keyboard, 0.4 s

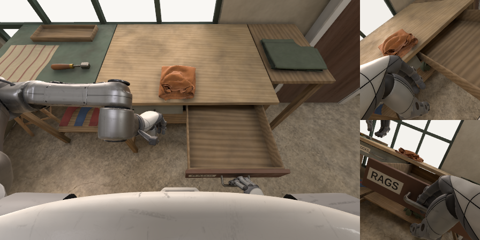R 215 666 75, -30 87 39, -6 -43 90, 31, tips 15 26 134, 25 76 136, 7 71 136, -11 70 131. L -80 530 248, 10 99 -13, -32 -9 -94, 26, tips 15 -29 134, 25 -72 135, 6 -72 135, -11 -72 131. Base. Head 0 59. Camera 1387, 0 86 51, 100 0 0

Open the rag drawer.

R> d2 r13 k1 q1 j1 x13 index 1 13 3 middle 0 1 1 ring 0 1 0 L> r2 w1 z4 thumb 0 2 0 index 0 -2 0 middle 0 -1 0 ring 0 -2 0
